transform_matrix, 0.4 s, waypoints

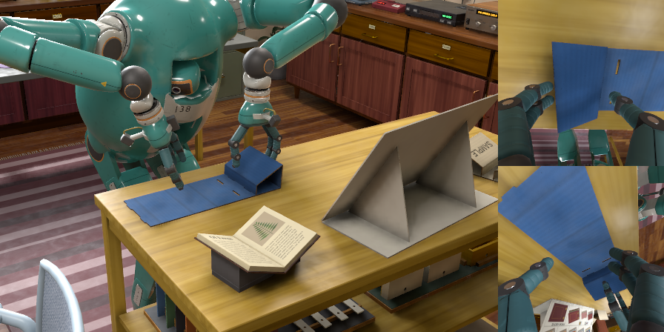R 368 -267 81, 11 37 -92, -75 64 17, 83, tips 0 -50 146, 12 49 146, -12 49 147. L 420 -66 63, 0 -4 -100, -24 -97 4, 83, tips 0 51 145, 12 -49 146, -12 -49 147. Base. Camera 1357 -1132 687, -61 68 -41, 74 67 1
right matrix: -0.650 -0.752 0.111 0.368 -0.675 0.639 0.369 -0.267 -0.348 0.166 -0.923 0.081; gripper: 0.083; thumb: 0.000 -0.050 0.146; index: 0.012 0.049 0.146; middle: -0.012 0.049 0.147
left matrix: 0.970 -0.242 -0.004 0.420 -0.242 -0.969 -0.041 -0.066 0.006 0.041 -0.999 0.063; gripper: 0.083; thumb: 0.000 0.051 0.145; index: 0.012 -0.049 0.146; middle: -0.012 -0.049 0.147
base: 0.000 0.000 0.000

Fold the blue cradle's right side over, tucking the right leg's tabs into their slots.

right matrix: -0.726 -0.679 0.113 0.365 -0.612 0.712 0.344 -0.277 -0.314 0.180 -0.932 0.080; gripper: 0.059; thumb: 0.000 -0.038 0.137; index: 0.012 0.036 0.136; middle: -0.012 0.037 0.137
left matrix: 0.970 -0.241 -0.022 0.421 -0.242 -0.966 -0.094 -0.063 0.002 0.097 -0.995 0.060; gripper: 0.060; thumb: 0.000 0.039 0.137; index: 0.012 -0.037 0.136; middle: -0.012 -0.037 0.138
